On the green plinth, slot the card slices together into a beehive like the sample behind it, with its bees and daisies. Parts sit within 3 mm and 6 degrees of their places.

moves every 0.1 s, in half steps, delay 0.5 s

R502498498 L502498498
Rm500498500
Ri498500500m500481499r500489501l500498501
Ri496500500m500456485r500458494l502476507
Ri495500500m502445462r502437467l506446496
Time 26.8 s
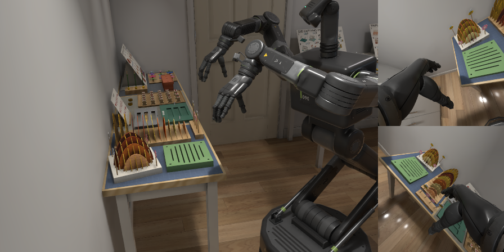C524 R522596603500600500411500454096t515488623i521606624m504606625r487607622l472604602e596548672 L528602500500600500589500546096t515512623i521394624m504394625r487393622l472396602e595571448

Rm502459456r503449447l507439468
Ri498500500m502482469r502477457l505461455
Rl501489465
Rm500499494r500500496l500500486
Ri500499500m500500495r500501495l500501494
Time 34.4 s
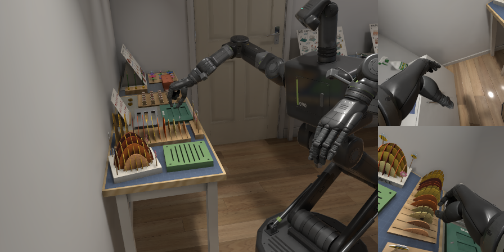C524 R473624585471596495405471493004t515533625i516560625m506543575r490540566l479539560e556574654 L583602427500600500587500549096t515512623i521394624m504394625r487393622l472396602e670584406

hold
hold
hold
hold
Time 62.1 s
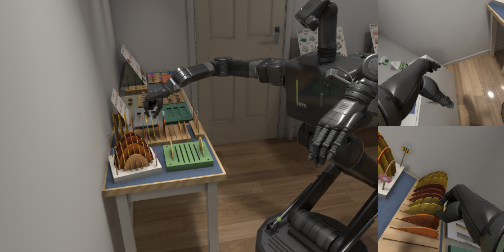C524 R447631580475597499403475494004t515533625i515560626m506543574r490540566l479539559e536594642 L583602427500600500587500549096t515512623i521394624m504394625r487393622l472396602e670584406

R504480501501502484500t501514495i502487495l501500497
R500474500501500480500m501500497r500500497
R498466500501500482500m501500497r500500497l501501498
R500462500500500490500t502513495m500500497l501500498
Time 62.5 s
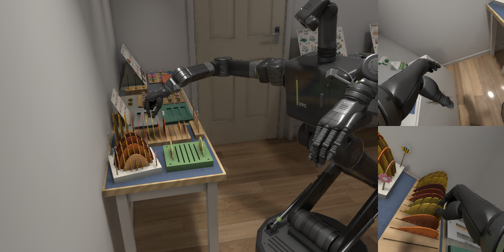C524 R447631580476597499403476494000t515539625i517554626m506543574r490540566l479539559e536594642 L583602427500600500587500549096t515512623i521394624m504394625r487393622l472396602e670584406

R502468498m500500497r500500497l500500498
R502482500m500500497r500500497l500500498
hold
Rm500500497r500501498l500501498
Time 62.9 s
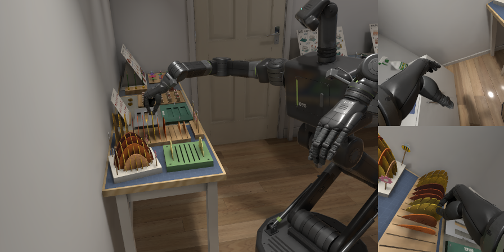C524 R448627581487599499401487494000t515541624i517553625m506543571r490540563l479539556e533593640 L583602427500600500587500549096t515512623i521394624m504394625r487393622l472396602e670584406

hold
R502486500
R502464500m500501498r500501499l500501499
R503436496e493482493
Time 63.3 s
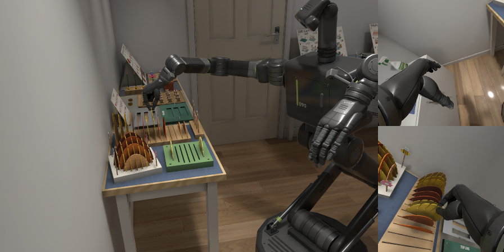C524 R448622581490600499401490494000t515541624i517553625m507544567r490540559l479540554e531593638 L583602427500600500587500549096t515512623i521394624m504394625r487393622l472396602e670584406

R505416493
R517410485r500501499
R531426471
R549448452500500502500
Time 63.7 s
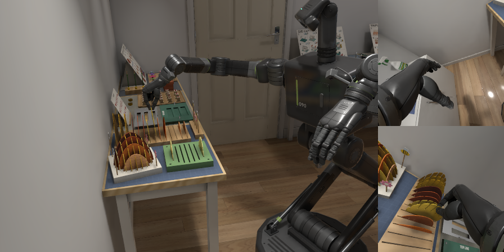C524 R448621581490600499401490494000t515541624i517553625m507544564r490540558l478541552e531593638 L583602427500600500587500549096t515512623i521394624m504394625r487393622l472396602e670584406

R564472436499502504500r499501499
R574494428
R576510424500502502500
R576520424e482500477
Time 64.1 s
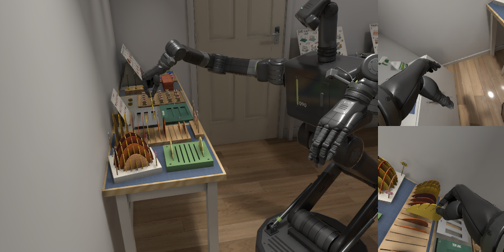C524 R450605578490599499401490494000t515541624i517553625m507545563r490542557l478541551e529589635 L583602427500600500587500549096t515512623i521394624m504394625r487393622l472396602e670584406

R574522426498500502500e481498472
R574522428498500502500
R574522428500502502500
R574528428
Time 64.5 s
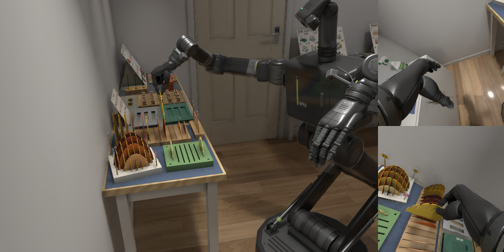C524 R463600565488599499401488495000t515541624i517553625m507545563r490542556l478541551e526588632 L583602427500600500587500549096t515512623i521394624m504394625r487393622l472396602e670584406

R574532428500502502500
R564544436
R554560447498500502500e480520452
R537564464t503512496
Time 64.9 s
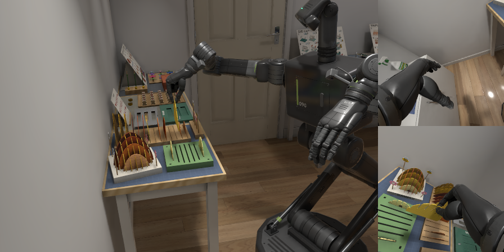C524 R479605549486599498401486496000t515541624i517553625m507545563r490542556l478541551e522588626 L583602427500600500587500549096t515512623i521394624m504394625r487393622l472396602e670584406

R521558483
R507538497
R502518500
hold
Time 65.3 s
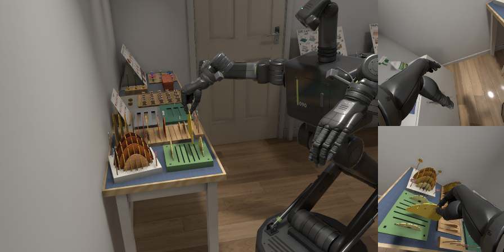C524 R493613535484599498401484497000t515541624i517553625m507545563r490542556l478541551e515591613 L583602427500600500587500549096t515512623i521394624m504394625r487393622l472396602e670584406

hold
R502498502
hold
hold
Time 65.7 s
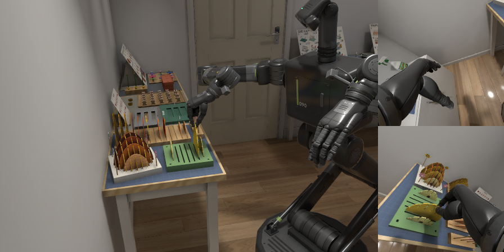C524 R497624531484599497401484498000t516541624i517553625m507545563r490542556l478541551e514596609 L583602427500600500587500549096t515512623i521394624m504394625r487393622l472396602e670584406

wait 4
R501498504
hold
hold
hold
R500500502500498500500
R501502504502496498500
R501504504
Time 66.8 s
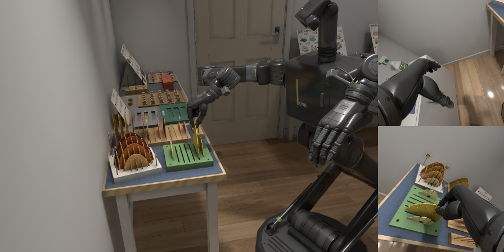C524 R497624531484599497401484497000t516541624i517553625m507545563r490542556l478541551e514596610 L583602427500600500587500549096t515512623i521394624m504394625r487393622l472396602e670584406

hold
R500504502
R502508502
R502512502
R502514500
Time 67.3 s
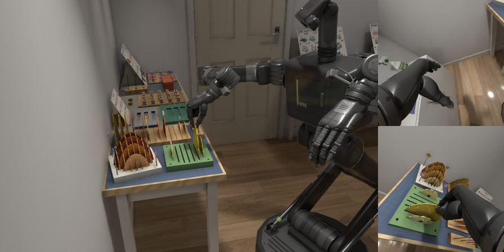C524 R497625532485599498401485495000t516541624i517553625m507545563r490542556l478541551e514596611 L583602427500600500587500549096t515512623i521394624m504394625r487393622l472396602e670584406

R500516500
R502518500
hold
R502502502
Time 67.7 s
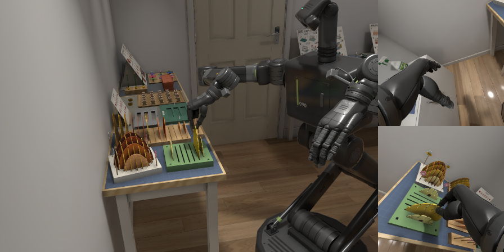C524 R497626532485599498401485495000t516541624i517553625m507545563r490542556l478541551e515597611 L583602427500600500587500549096t515512623i521394624m504394625r487393622l472396602e670584406

R500498502
hold
Rt502510497i501491497
Rt501503499i501497499
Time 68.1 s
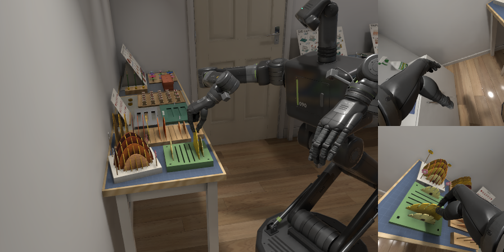C524 R497630532485599498401485495000t516541624i517553625m507545563r490542556l478541551e515599611 L583602427500600500587500549096t515512623i521394624m504394625r487393622l472396602e670584406

R502500502t500499500i500501500
Rt500499500i500501500
R500496502t500498500i500502500
R500490502t500498500i500502500
R500480502t500495500i499505500m500500502r500499501l500499501
R500458502i499505500m500497504r501497503l500499504
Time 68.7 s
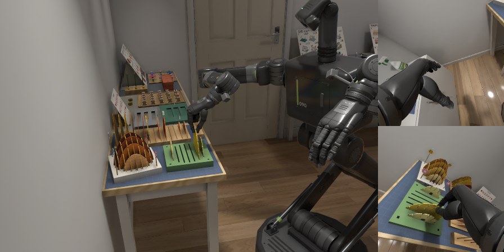C524 R497630532485599498401485495000t516540625i517553626m507545563r490542556l478541551e515599611 L583602427500600500587500549096t515512623i521394624m504394625r487393622l472396602e670584406

R497438506500500502500m500499507r500498506l500499503
R480438519499500504500m500500504l501499506e503468517
R463450538501500506500m500500503r500500503l501499504e515470543
R441468557501500508500m500500502r500500502l501499504
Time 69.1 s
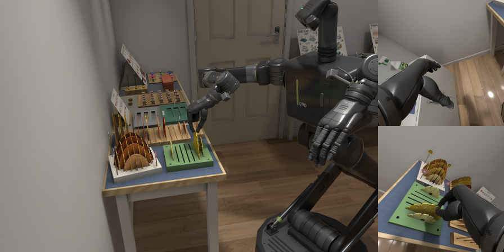C524 R497629532485599498401485495000t515538625i517555625m507545563r490542556l478541551e515599611 L583602427500600500587500549096t515512623i521394624m504394625r487393622l472396602e670584406

R427482570498500510500r500500502
R421494578498500512500m500500502r500500502
R421496578500498512500m500500502r500500502
R422494574500498512500m500500502r500500502
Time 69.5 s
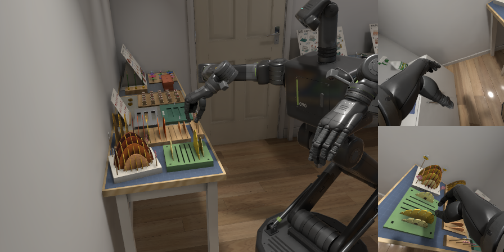C524 R494618534483599498402483495003t515534625i516560626m507543569r490540562l478540557e515594612 L583602427500600500587500549096t515512623i521394624m504394625r487393622l472396602e670584406

R420494573500500512500m500500502
R420494573500500514500
R422496574500500512500m499501502
R422498574500500512500
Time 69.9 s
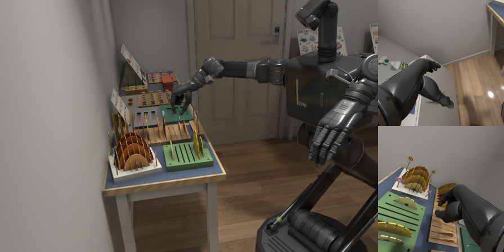C524 R478615549476597497403476495003t515534625i516560626m507543571r490540564l479539559e522592626 L583602427500600500587500549096t515512623i521394624m504394625r487393622l472396602e670584406

R422502572500500512500
R434516562500500512500
R449532550498500510500
R468544531
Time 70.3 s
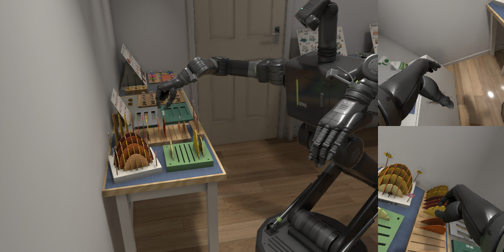C524 R461614564468595498405468495003t515534625i516560626m507543573r490540566l479539559e530592637 L583602427500600500587500549096t515512623i521394624m504394625r487393622l472396602e670584406

R485544514
R498528502
hold
hold
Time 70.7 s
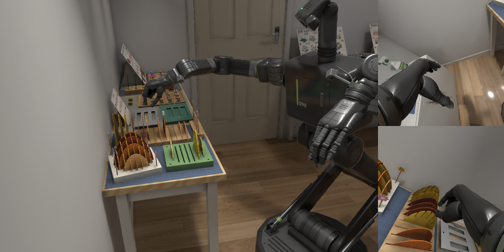C524 R445617578461592498408461494003t515534625i516560626m506544575r490540566l479539559e535592642 L583602427500600500587500549096t515512623i521394624m504394625r487393622l472396602e670584406

hold
hold
R500498498
hold
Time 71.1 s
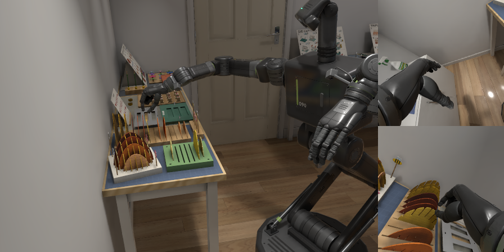C524 R442624581460591497409459495003t515534625i516560626m506544575r490540566l479539559e537593643 L583602427500600500587500549096t515512623i521394624m504394625r487393622l472396602e670584406

hold
R502496498
hold
hold
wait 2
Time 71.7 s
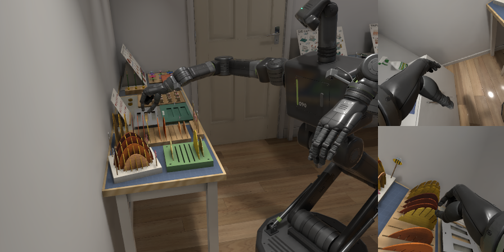C524 R442624580460591497409459495003t515534625i516560626m506544575r490540566l479539559e537593643 L583602427500600500587500549096t515512623i521394624m504394625r487393622l472396602e670584406

hold
R499506516
R496514532
R495526538502500500500
R496536532
R498544522
R499546516
R501542508
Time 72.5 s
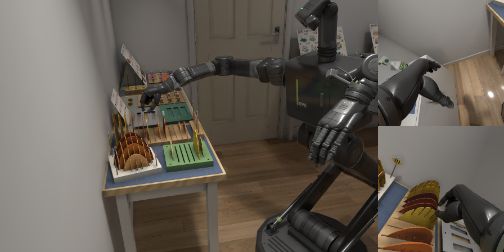C524 R442625582460591497409459495003t515534625i516560626m506544575r490540566l479539559e537593643 L583602427500600500587500549096t515512623i521394624m504394625r487393622l472396602e670584406

R502534502
R501518494
R502500490
R503484484
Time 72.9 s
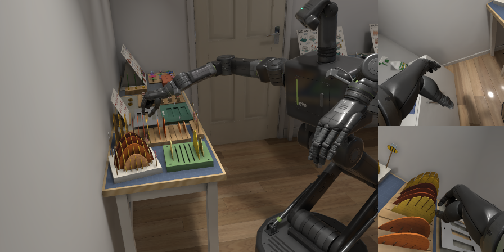C524 R441633588459591497409459494003t515534625i516560626m506544575r490540566l479539559e540593646 L583602427500600500587500549096t515512623i521394624m504394625r487393622l472396602e670584406

R505472481
R506468477
R506470475e489494492
R504474474
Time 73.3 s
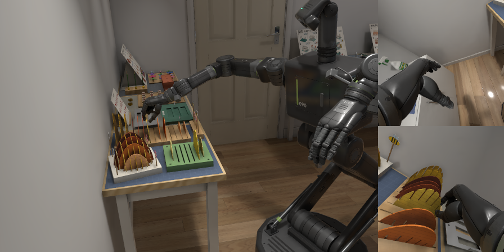C524 R441639588459591498409459494003t515534625i516560626m506544575r490540566l479539559e540594646 L583602427500600500587500549096t515512623i521394624m504394625r487393622l472396602e670584406

R504478476
R505488485
hold
hold
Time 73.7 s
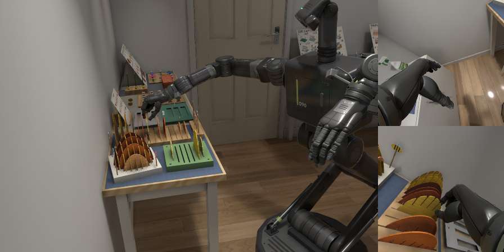C524 R442634584459591498409459494003t515534625i516560626m506544575r490540566l479539559e539594645 L583602427500600500587500549096t515512623i521394624m504394625r487393622l472396602e670584406

R500498500
hold
hold
Rt499506500i500495500
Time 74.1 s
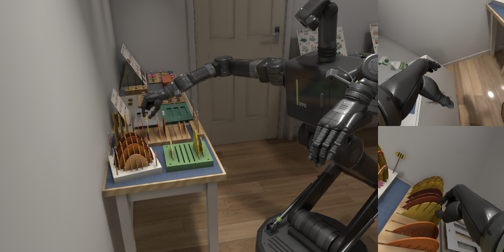C524 R442631580459591498409459494003t515534625i516560626m506544575r490540566l479539559e537593643 L583602427500600500587500549096t515512623i521394624m504394625r487393622l472396602e670584406

hold
Rt500506500i501494500
Rt500506500i501494500
R500496500501500494500t500503499i500497499
R498490500501500482500t501508497i501493497m500500498r500501499l500500499
R496486499501500472500t502511495i502490495m501500497r500500497l500500497
R494484499501500470500t502512495i502489495l501500497
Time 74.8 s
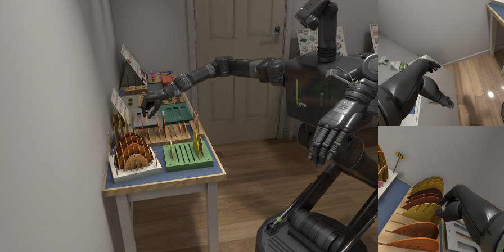C524 R442631580459591498409459494000t515538625i516557626m506544575r490540566l479539559e537594643 L583602427500600500587500549096t515512623i521394624m504394625r487393622l472396602e670584406

R496484499501500470500m500500497r500500497
R496478499501500472500t501511496m500500497r500500497l501501498
R498470498501500480500m500500497l501500498
R500464498m500500497r500500497l500500498
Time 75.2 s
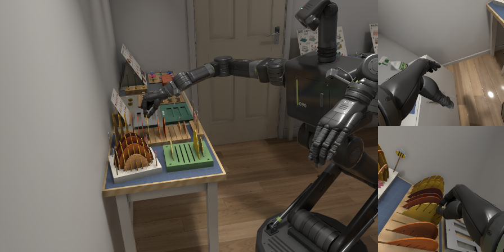C524 R442631581465593498407464494000t515541624i516553625m506544574r490540566l479539559e535593642 L583602427500600500587500549096t515512623i521394624m504394625r487393622l472396602e670584406

R502468500t502512496i502489496m500500497l500500498
R502480500m500500497r500501497l500500498
hold
Rm500500497r500501498l500501498
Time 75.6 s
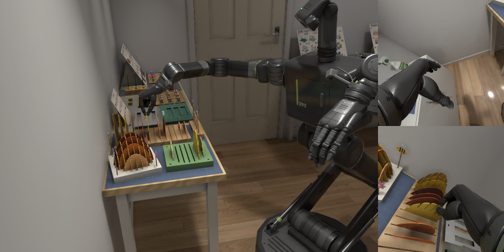C524 R442628580486599499401486494000t515542624i517553625m506544570r490540562l479539556e530593637 L583602427500600500587500549096t515512623i521394624m504394625r487393622l472396602e670584406

hold
R504484499
R507458493m500501498r499501499l500501499
R516434476
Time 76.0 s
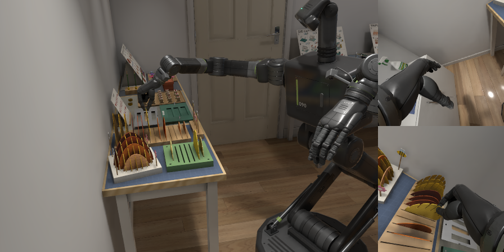C524 R442622580490599499401490494000t515542624i517553625m506544567r490540559l479540553e528592635 L583602427500600500587500549096t515512623i521394624m504394625r487393622l472396602e670584406

R530424457500502502500
R546432433r500502499l500501500e482478477
R557450417502502502500
R563472407502502502500
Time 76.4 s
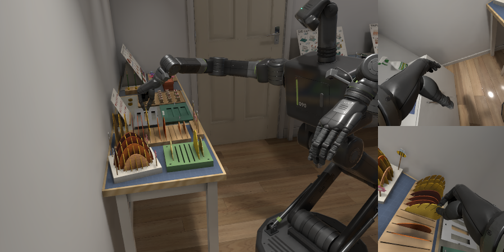C524 R442621580490599499401490494000t515542624i517553625m506544564r490541557l479540551e528592635 L583602427500600500587500549096t515512623i521394624m504394625r487393622l472396602e670584406

R566488404500504502500
R565494406500504502500
R566498404e469492446
R565510406500502502500
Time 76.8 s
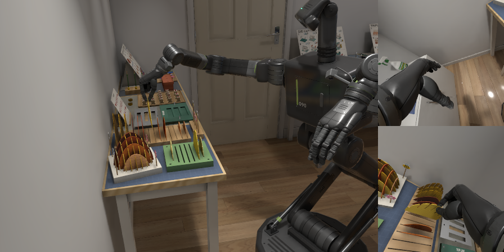C524 R447608572488599499401488495000t515542624i517553625m506545562r490542556l478541551e525588631 L583602427500600500587500549096t515512623i521394624m504394625r487393622l472396602e670584406

R563524409500504502500
R556546423
R543570441
R527580464500500500500
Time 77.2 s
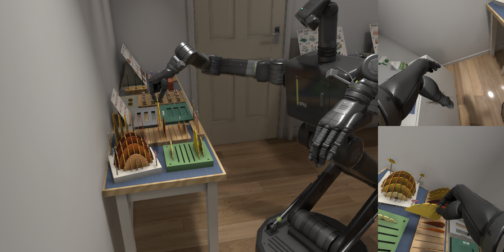C524 R461604552486599500401486497000t515542624i517553625m506545562r490543556l478542551e519587622 L583602427500600500587500549096t515512623i521394624m504394625r487393622l472396602e670584406

R513570484t504512496
R505544497e502514502
R502518502
hold
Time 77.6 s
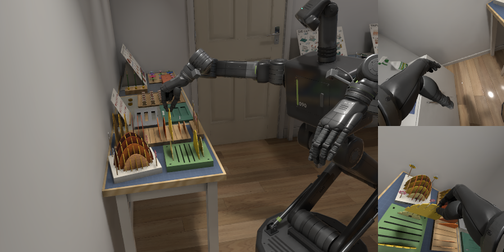C524 R473609533485599500401485499000t515542624i517553625m506545562r490543556l478542551e514588609 L583602427500600500587500549096t515512623i521394624m504394625r487393622l472396602e670584406

R502498502
hold
hold
hold
